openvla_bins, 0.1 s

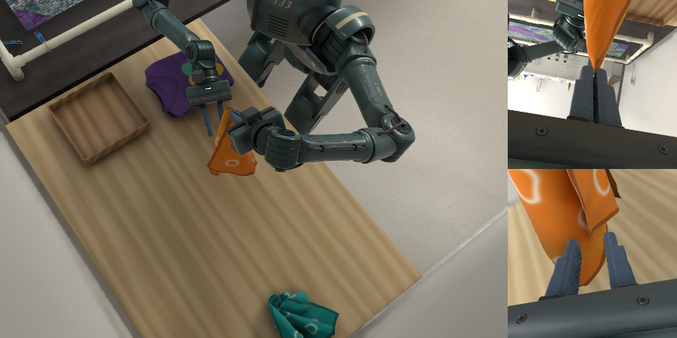R -96 -100 1472, 21 98 -3, -97 21 -8, 25. L -38 -113 1233, -44 -37 82, -85 47 -25, 2. Base. Camera 2298, 4 -41 -91

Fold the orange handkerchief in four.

129 133 127 128 128 128 52 128 128 128 128 128 128 0 128 128 128
